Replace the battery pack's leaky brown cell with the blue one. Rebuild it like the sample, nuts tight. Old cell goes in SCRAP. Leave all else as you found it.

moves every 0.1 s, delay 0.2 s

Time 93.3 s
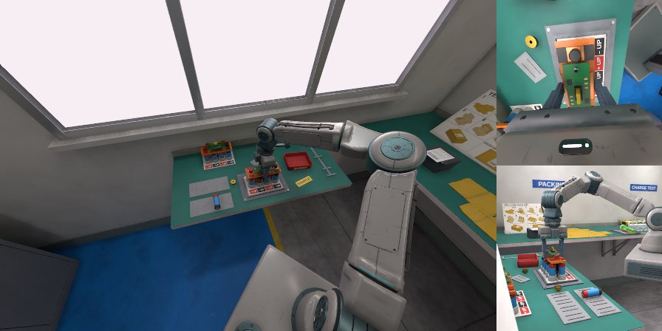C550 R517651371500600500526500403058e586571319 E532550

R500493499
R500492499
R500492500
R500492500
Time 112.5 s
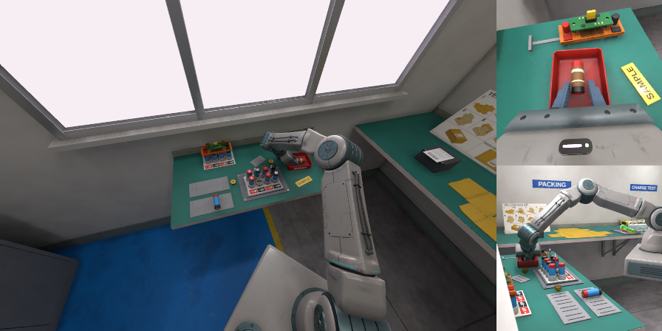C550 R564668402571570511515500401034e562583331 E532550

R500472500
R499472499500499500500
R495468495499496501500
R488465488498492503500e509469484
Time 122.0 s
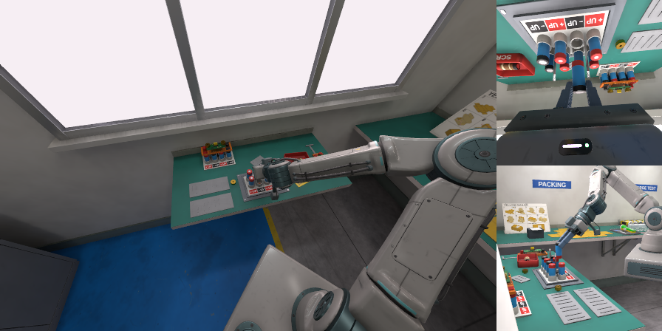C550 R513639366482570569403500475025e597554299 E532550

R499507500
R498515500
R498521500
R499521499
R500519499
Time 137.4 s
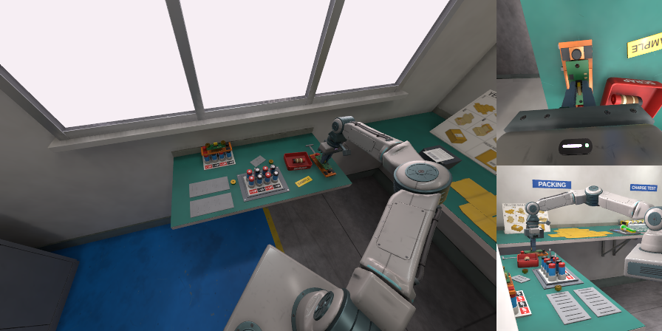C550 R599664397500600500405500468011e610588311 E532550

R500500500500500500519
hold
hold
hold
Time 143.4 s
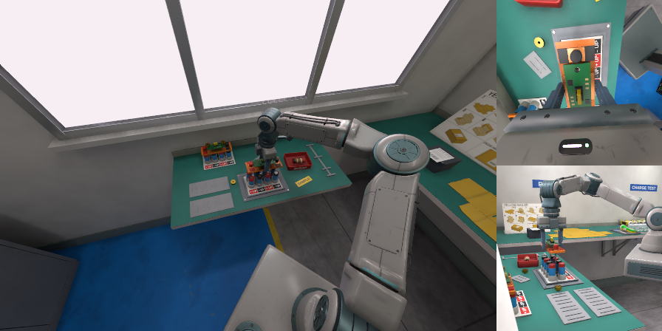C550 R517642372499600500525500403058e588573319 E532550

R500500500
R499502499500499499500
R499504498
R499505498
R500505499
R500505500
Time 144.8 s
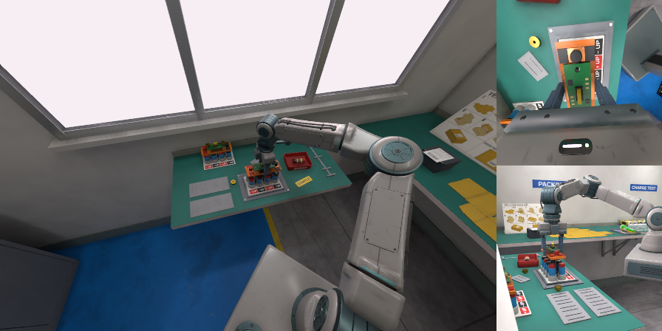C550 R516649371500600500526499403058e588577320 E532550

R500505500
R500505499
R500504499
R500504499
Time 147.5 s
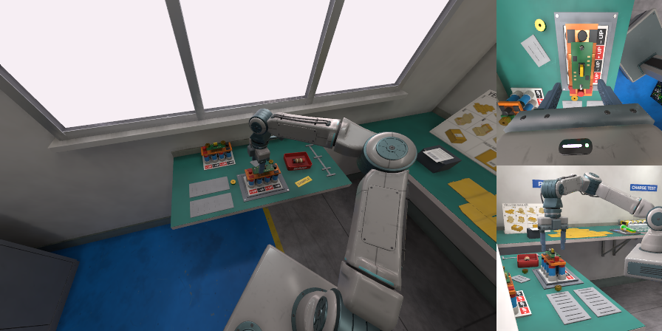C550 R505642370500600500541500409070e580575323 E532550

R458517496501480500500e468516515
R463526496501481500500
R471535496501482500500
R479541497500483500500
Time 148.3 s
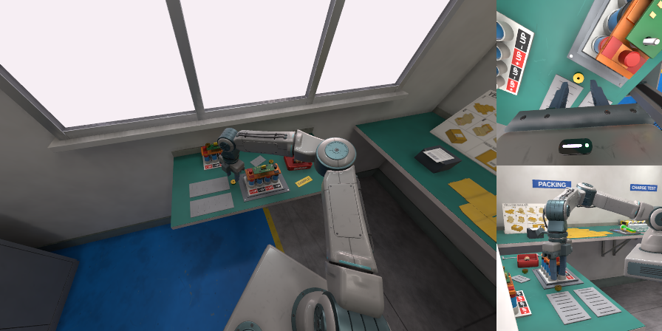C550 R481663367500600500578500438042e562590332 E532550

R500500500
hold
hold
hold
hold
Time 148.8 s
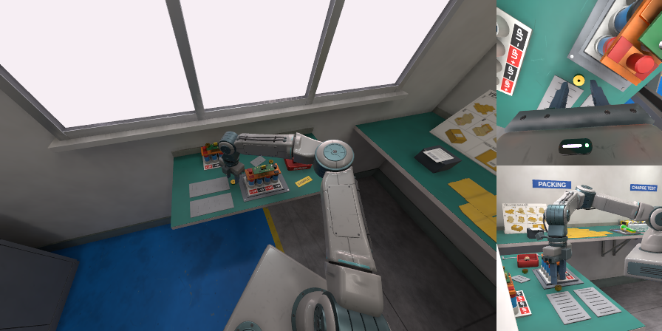C550 R481664367500600500579500438042e562590333 E532550

R501508500
R501515500
R501519499
R500516499
R500510499
hold
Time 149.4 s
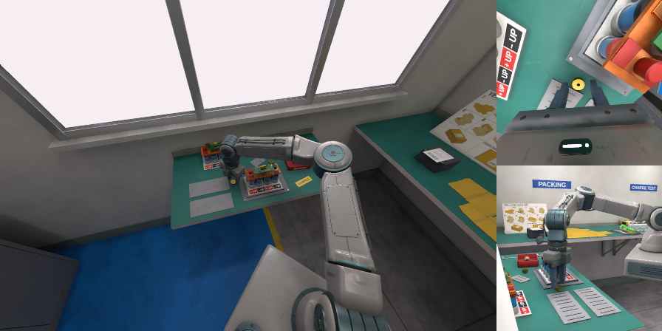C550 R481670367500600500579500438042e562593333 E532550

hold
R500499500500500500477
hold
hold
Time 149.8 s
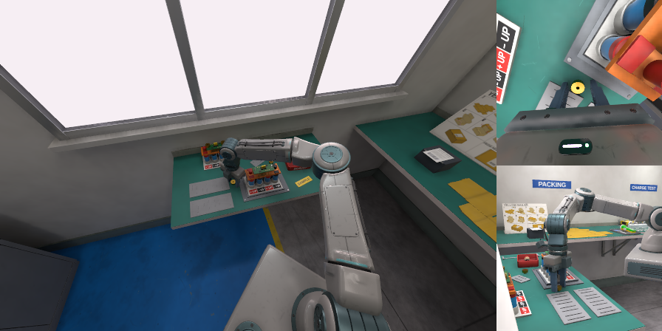C550 R481671367500600500579500438042e562594334 E532550

hold
hold
R501500500500500500494
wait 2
R500489500500496500500
R502477500500491500500e503492498
R506463500501480500500e508487496
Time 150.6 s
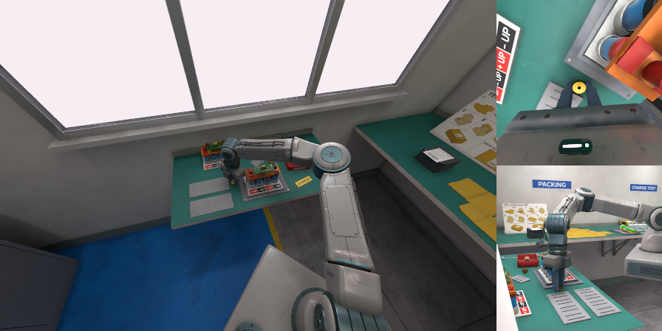C550 R481671367500600500579500439024e562593333 E532550

R512457500501468500500e513485494
R518455501501458500500e518484492
R522456502500454500500e520487492
R526459502500452500500e522489492
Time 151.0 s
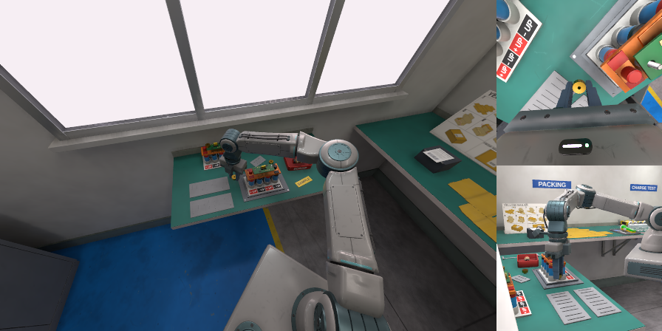C550 R484656367500600500595500469024e567587331 E532550

R530462501500452500500e524491491
R533466501501455500500e526493490
R533470501501461500500e526495490
R529481501500470500500
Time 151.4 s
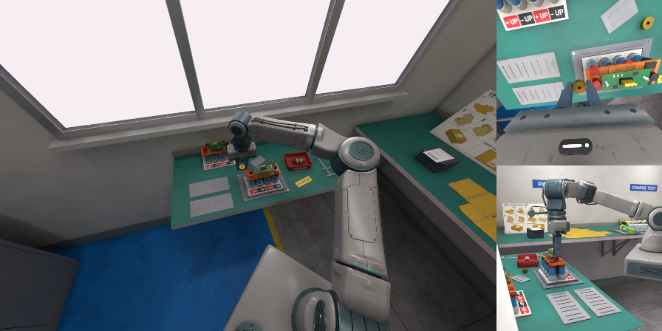C550 R496639368500600500593500536024e577583327 E532550

R522492501500480500500
R512500501500490500500
R504500500
hold
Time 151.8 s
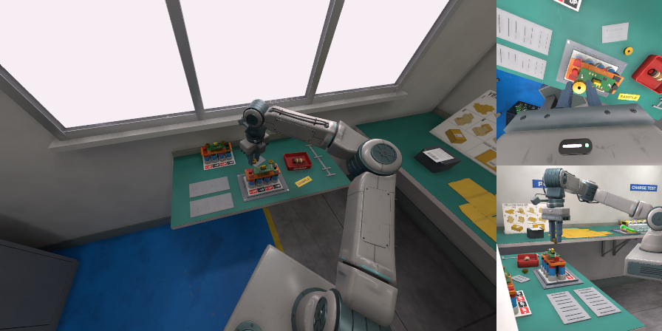C550 R506633368500600500573500568024e584583325 E532550

hold
hold
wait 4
R499509501
R499517501
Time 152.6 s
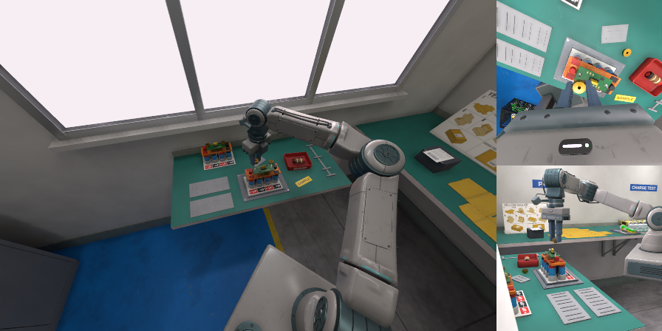C550 R507633368500600500572500569024e584583325 E532550

R499521501
R500518501e501511503
R500511500
hold
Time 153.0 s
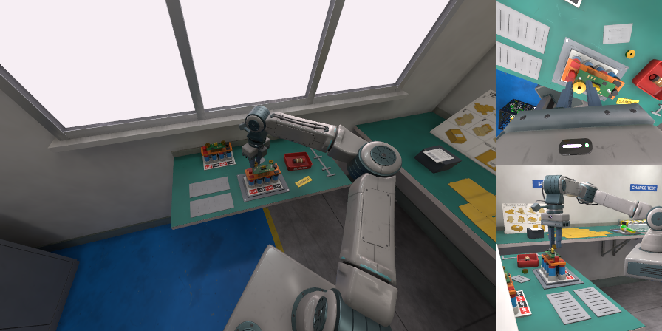C550 R506640369500600500572500569024e585586326 E532550

hold
hold
R500501500
R500503500
R500504500
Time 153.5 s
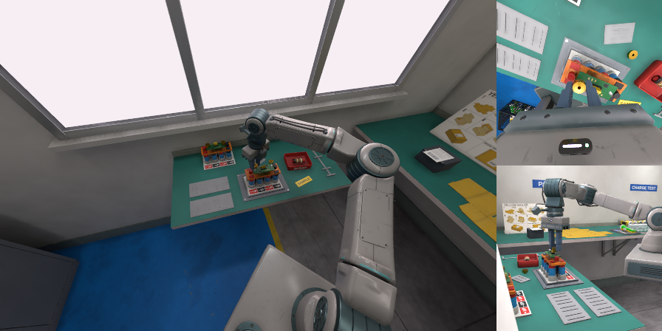C550 R506641369500600500572500569024e585587326 E532550

R501505500
R501506500
R501506500
R500499500
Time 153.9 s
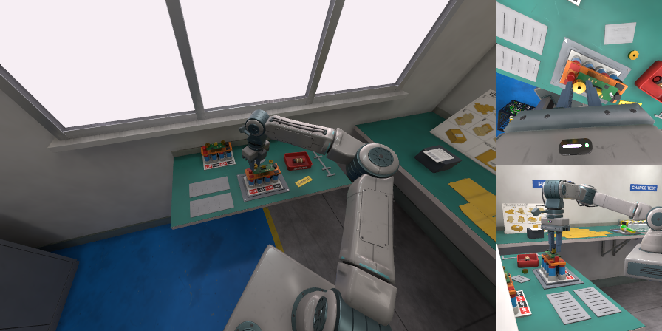C550 R507643369500600500572500569024e585588326 E532550

hold
hold
hold
hold
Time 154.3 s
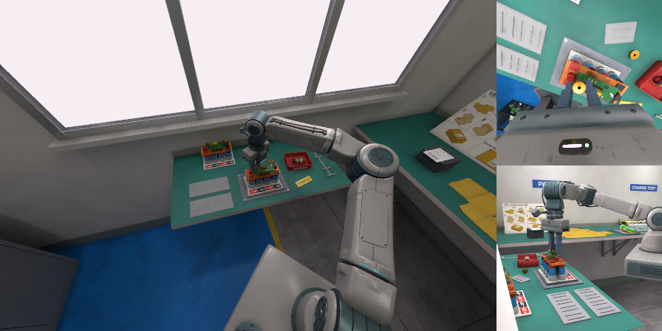C550 R507643369500600500572500569024e585587326 E532550

hold
R500500500
R500502500
R499503500
R499505500
R499505500
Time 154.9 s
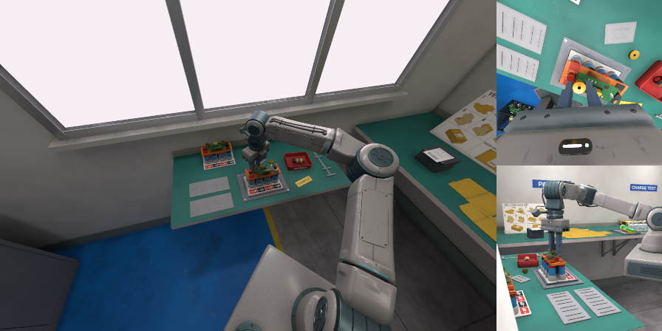C550 R507644369500600500573500569024e585588326 E532550

R499504500
hold
hold
R500501500500514500490
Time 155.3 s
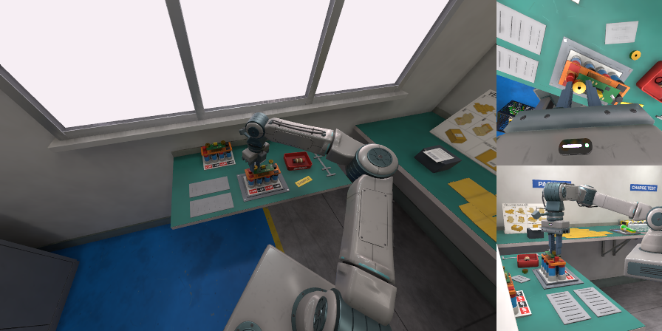C550 R506645369500600500573500569024e585588326 E532550

R500501501499530500500e499496499
R500501501499545500500
R500501501499553500500e498489497
R500501500499557500500
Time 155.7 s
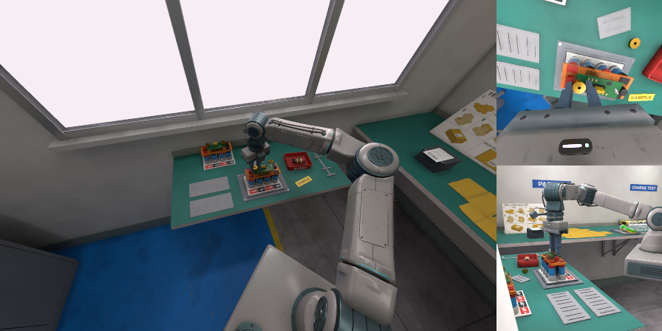C550 R506645369500600500592500538024e584586326 E532550

R500501500499558500500e497488497
R500501500499558500500
R500501500499558500500e497488496
R500501500499558500500
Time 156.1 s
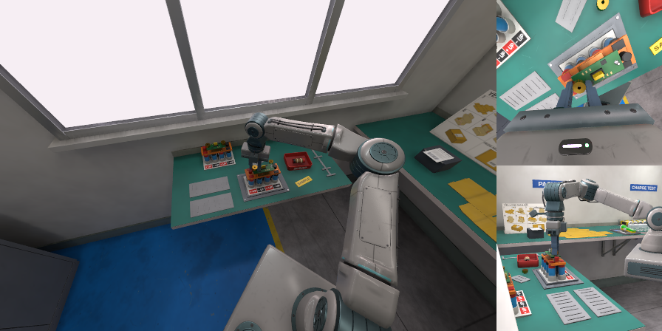C550 R506645369500600500591500458024e583580324 E532550

R500501500499558500500
R500501500499558500500e494485495
R500501500499558500500
R500501500499558500500e493486495
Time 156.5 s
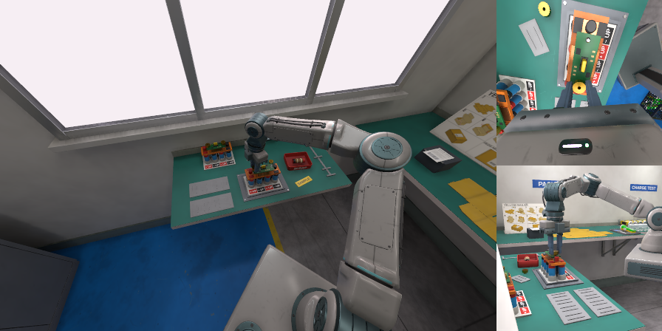C550 R507645369500600501531501405024e581573322 E532550

R500502500499558500500
R500502499498557500500
R500502499498557500500e490484494
R500502499499558500500
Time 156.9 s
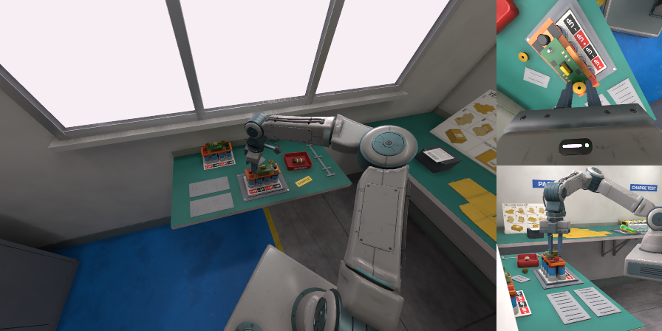C550 R506645369500600501451501413024e577566319 E532550

R500502499499558500500e489486494
R500502499498558500500
R500502499498558501500
R500502499499558501500e487486493
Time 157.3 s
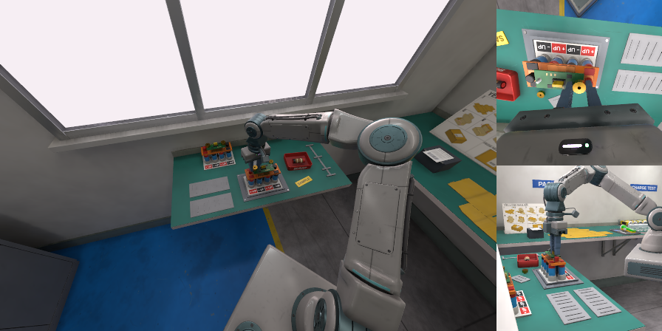C550 R506645369500600501403501477024e572559316 E532550

R500502499499558500500
R500502500499558500500
R500502500499557500500e485488493
R500502500499557500500
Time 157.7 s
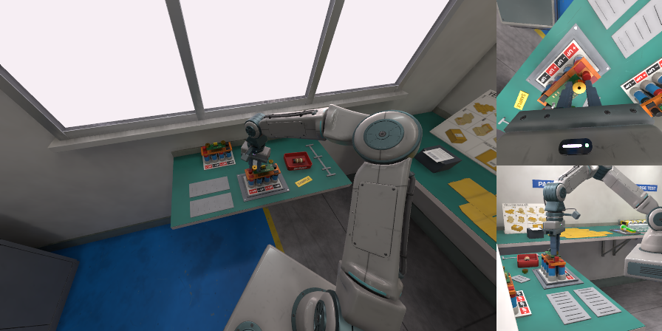C550 R506645369500600500418500557024e566553313 E532550

R500502500499558500500
R500502500499558500500e484491494
R500502500499556500500
R500502500499549500500
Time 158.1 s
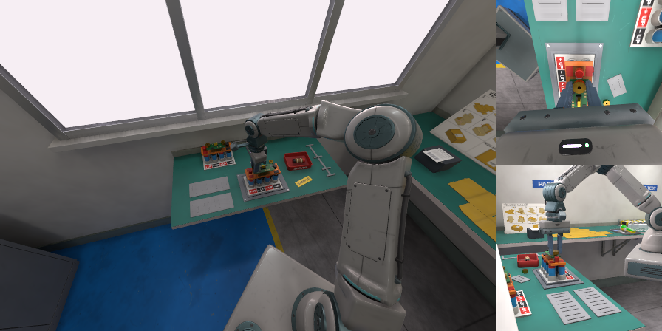C550 R507645369500600500486500599024e559548310 E532550

R500503500499539500510
R500503500499523500507
hold
R499499500500501500500
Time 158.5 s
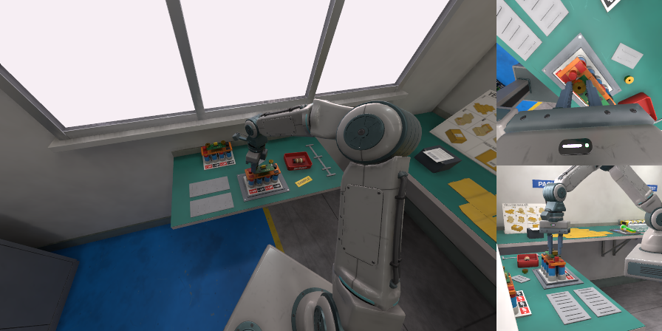C550 R507645369500600500540500591031e554546307 E532550

R500499500500498500500
R500499500500486500500e507503503
R500500500500471500500
R500500500501456500500
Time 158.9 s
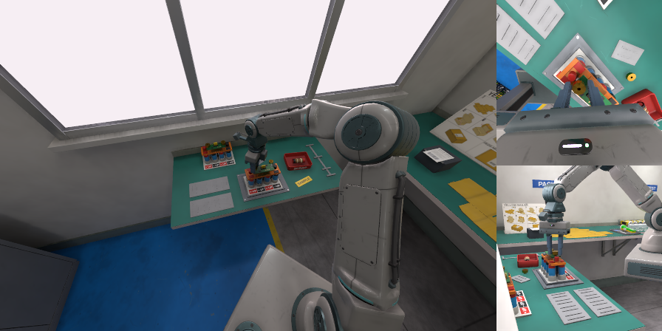C550 R507645369500600500535500594031e555546308 E532550

R500500499501447500500e516510507
R500500499501443500500
R501500500500442500500
R500500500500442500500e517513509
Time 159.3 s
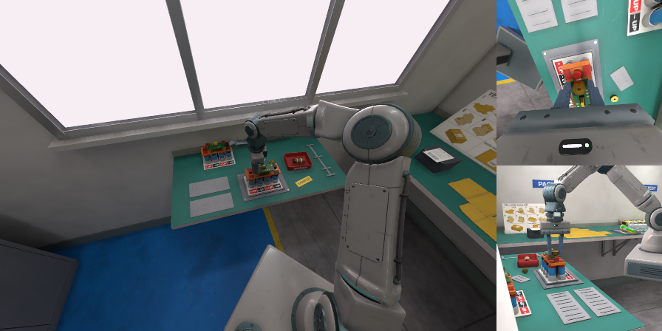C550 R506645369500600500466500594031e561549310 E532550

R499500500500443500500
R501500500501443500500e517515509
R500500500501442500500
R500500500500442500500
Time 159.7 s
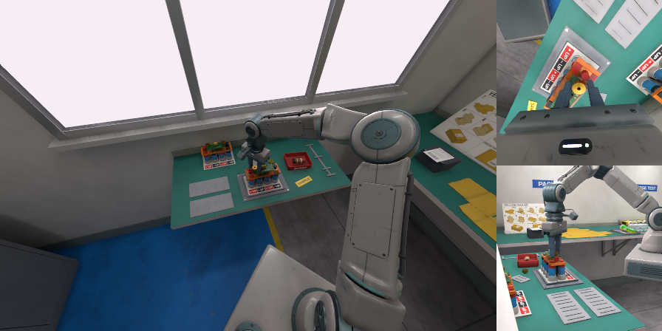C550 R506645369500600500408500538031e568555314 E532550

R500500500500442500500e515517509
R500500500500442500500
R501500500501443501500
R499500500501443501500e512517507
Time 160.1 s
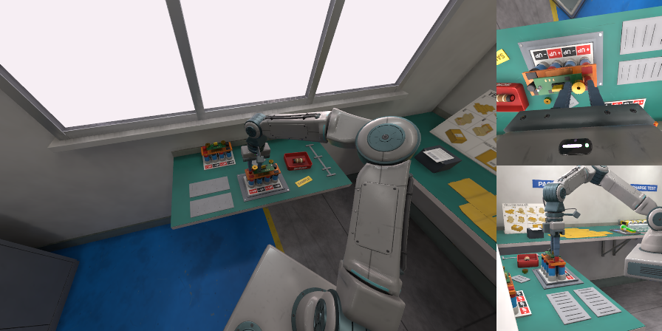C550 R507646369500600500409500457031e574562317 E532550

R500500499501442500500
R500500500501442500500e510519508
R500500499501442500500
R500500500501443500500e508519507
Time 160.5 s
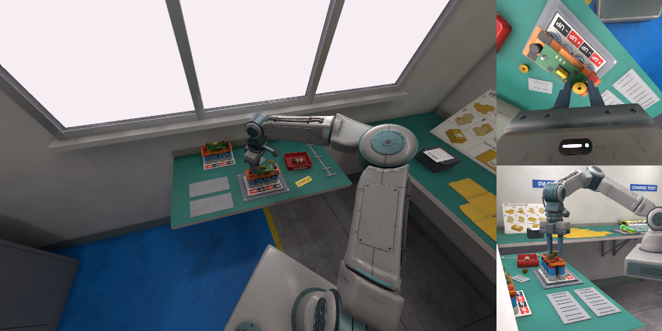C550 R506646369500600500470500405031e579569320 E532550

R500500500501443500500
R500500500501442500500e506518506
R500500500501442500500
R500500500501442500500e504516506
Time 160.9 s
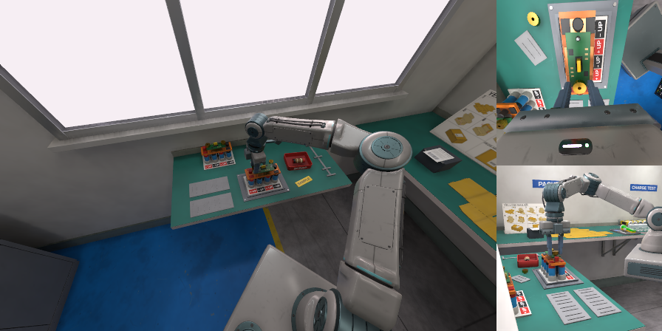C550 R506645369500600500550500413031e582576323 E532550

R500500500501442500500
R500500499501442500500e504516505
R501500499501443500500
R500500500501443500500e503515504
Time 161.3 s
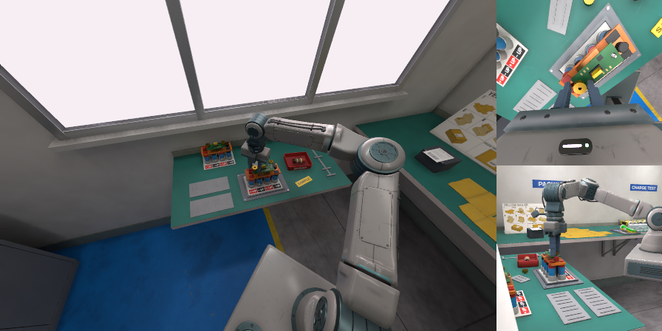C550 R506645369500600500598500478031e584582325 E532550

R500500500501444500500
R500500500500450500500e501513504
R500500500500460500500
R500500500500477500500
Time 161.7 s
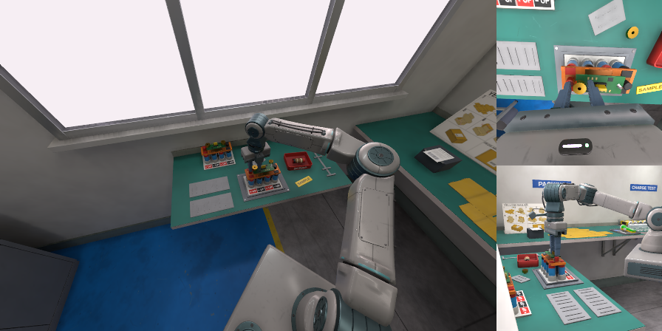C550 R506645369500600500585500553031e585587326 E532550

hold
hold
R500500500500500500484
hold
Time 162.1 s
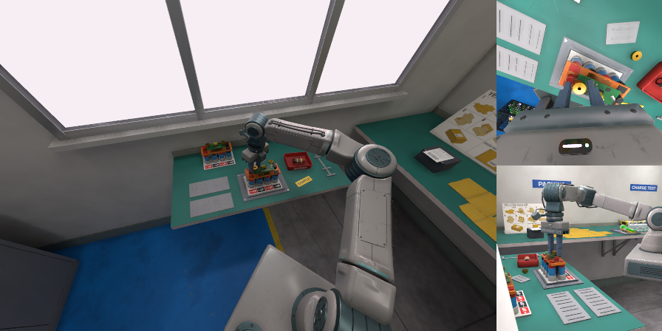C550 R506645369500600500572500569031e585589326 E532550

hold
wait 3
R500500500500515500500
R500500500500531500500e500494498
R500500500500544500500
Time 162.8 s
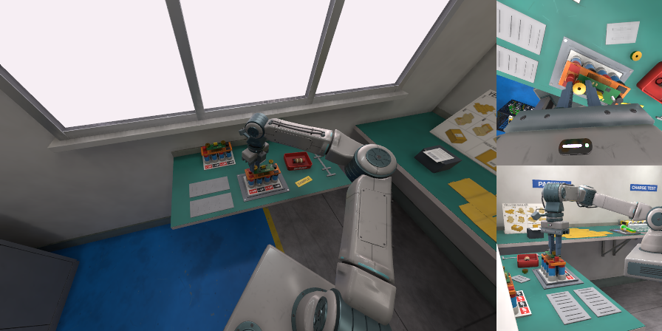C550 R506645369500600500573500568023e585588326 E532550

R500500500499552500500e499490497
R500500499499557500500
R500500499499558500500e497488497
R500500499499558500500
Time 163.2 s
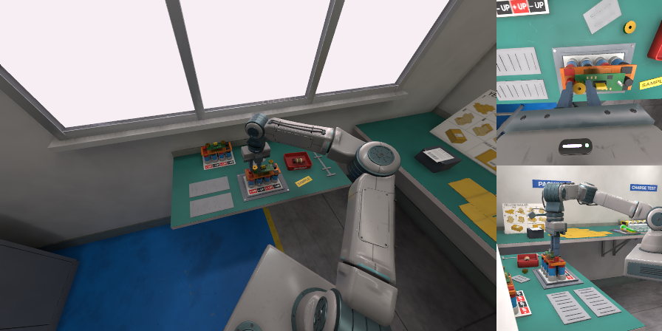C550 R506645369500600500600500509023e584583325 E532550

R500500500499558500490e496487496
R500500500499558500500
R500500500499558500500e494486496
R500500500499558500500
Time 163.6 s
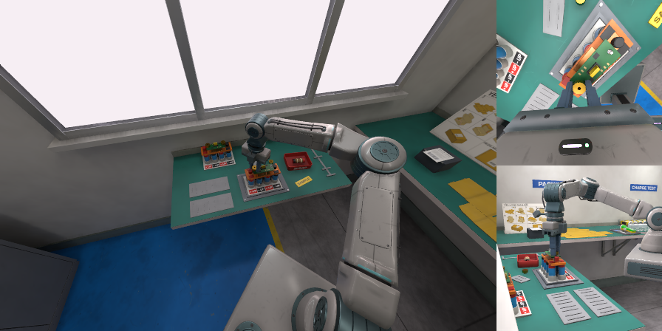C550 R506645369500600500574500433023e583577323 E532550

R500500500499558500500e493485496
R500500500498558500500
R500500500498558500500e491485495
R499500500499558500500
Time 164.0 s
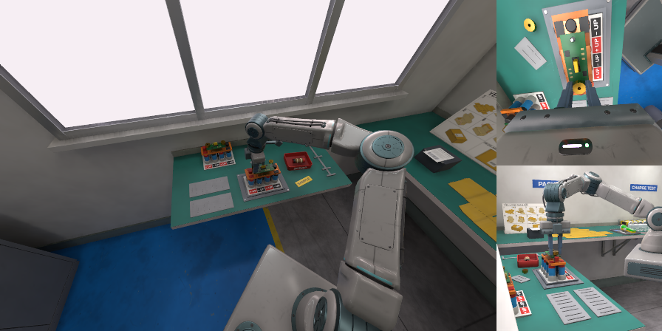C550 R507646369500600501500501400023e580571321 E532550

R499500500499557500500e489485494
R500500500498557500500
R500500500498558500500e489485494
R500500500499558500500
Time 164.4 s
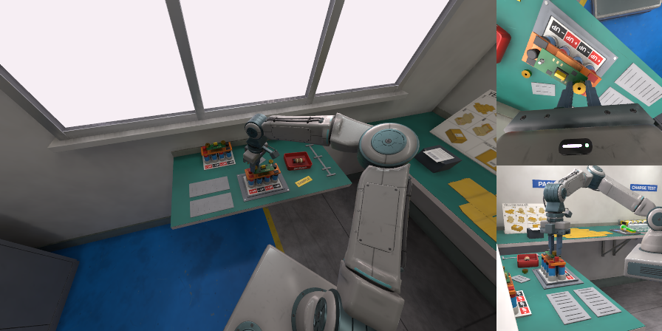C550 R506645369500600501427501432023e575564318 E532550

R500501500499558500500e487485493
R500501500499558500500
R500501500499558500500e486486493
R500501500499558500500
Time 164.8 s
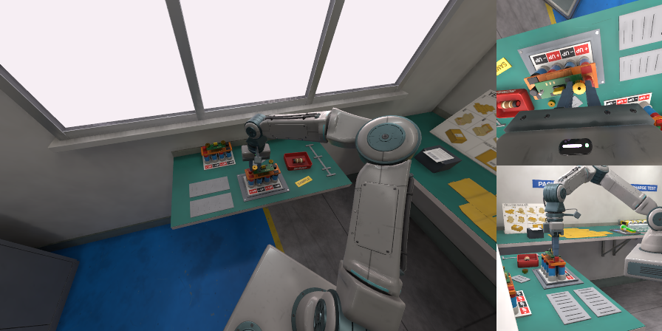C550 R506645369500600500400500508023e570557315 E532550

R500501500499557500500e485488493
R500501500499557500500
R500501500499558500500e484489493
R500501500499558500500
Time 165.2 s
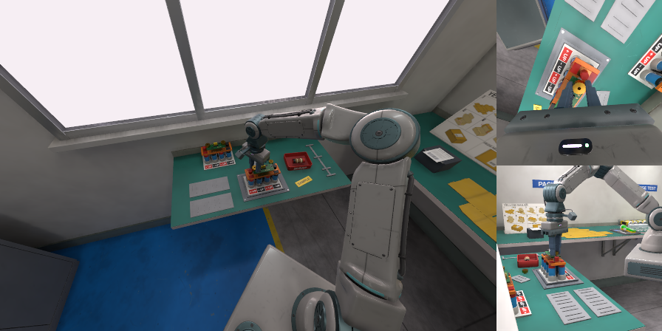C550 R506645369500600500438500579023e563551312 E532550

R500501500499556500500
R500501500499549499500e486494495
R500501500499539500510
R500501500499523500508
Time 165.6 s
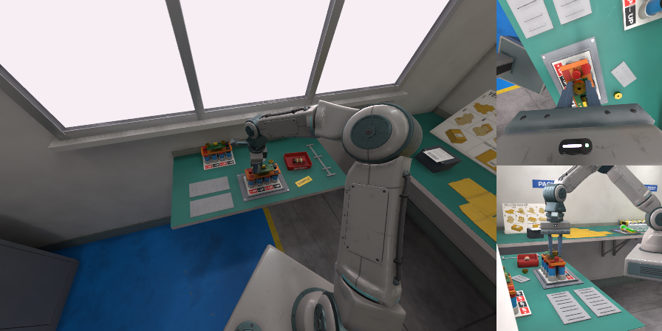C550 R506645369500600501515499599023e557547308 E532550

hold
hold
R500500500500497500500
R500500500500485500500
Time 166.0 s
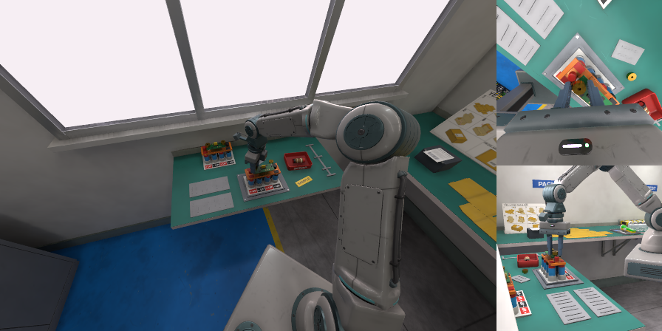C550 R506646369500600500542500591031e555546308 E532550

R500500500500471500500
R501500500500457500500
R500499500501448500500e517509508
R500499500501443500500
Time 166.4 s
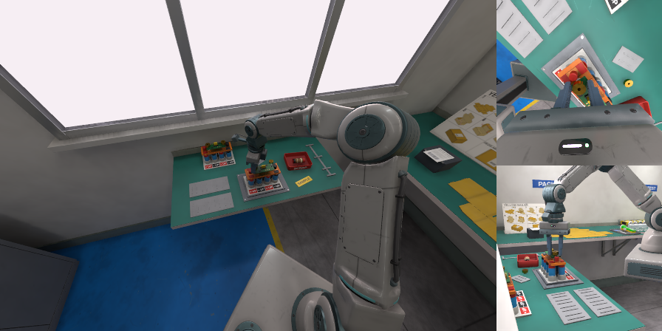C550 R506646369500600500515500599031e558548309 E532550

R500500500500442500500
R500500499500442500500e517514508
R500500500500442501500
R501500500500443501500e518515508
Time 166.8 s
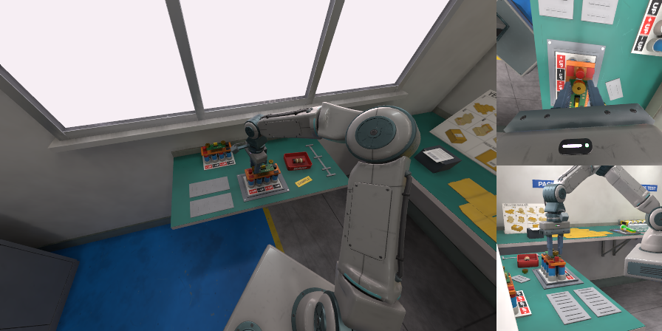C550 R506646369500600500438500579031e565553313 E532550

R500499500501443500500
R499499500501442500500e515516508
R500500499501442500500
R501500500501442500500e514518508
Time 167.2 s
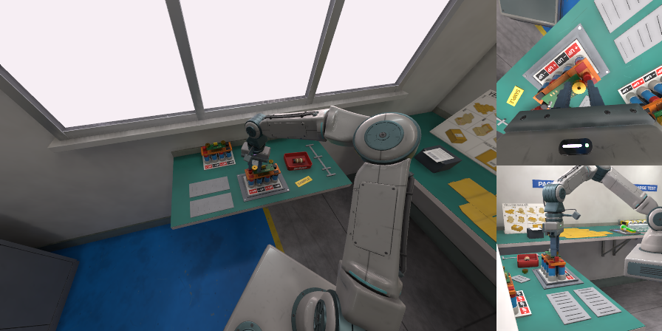C550 R506646369500600500400500508031e572559316 E532550

R500500500501442500500
R500500500500443500500e511518508
R500500500500443500500
R500500500501442500500e510518507
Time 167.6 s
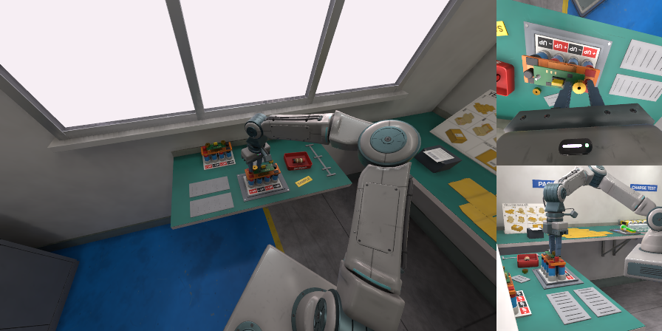C550 R506645369500600500427500432031e577566319 E532550

R500500499501442500500
R500500499501442500500e509518506
R500500500501442500500
R500500500501442500500e507517506
